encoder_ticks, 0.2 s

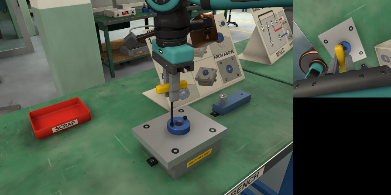R joints -8 4 88 0 88 131, 696 94 179, 1 0 -100, 84 -54 0, 15. Camera 457 479 422, 56 -68 -48, -79 -60 -7
1952,2096,3046,2047,3044,3540,15

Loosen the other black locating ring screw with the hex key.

1952,2097,3050,2046,3041,3579,0
